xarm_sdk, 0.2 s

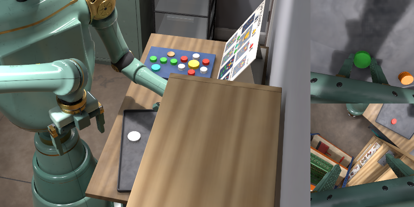R 482 -93 478, 0 0 -100, 0 100 0, 110. L 317 363 22, 0 -1 -100, -35 94 -1, 38. Base. Camera 1225 -389 1348, -58 42 -70, 61 79 -3
right.set_servo_cartesian([481.8, -92.9, 477.9, 179.9, 0.0, 179.9])
right.set_gripper_position(850)
left.set_servo_cartesian([317.1, 363.2, 21.7, -179.3, -0.1, -159.6])
left.set_gripper_position(297)
base.move(0.0, 0.0, 0.0)

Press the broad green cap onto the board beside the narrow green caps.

right.set_servo_cartesian([481.6, -92.8, 478.0, 179.9, 0.0, 179.9])
left.set_servo_cartesian([317.4, 363.3, 31.3, -179.3, -0.1, -159.6])
left.set_gripper_position(222)
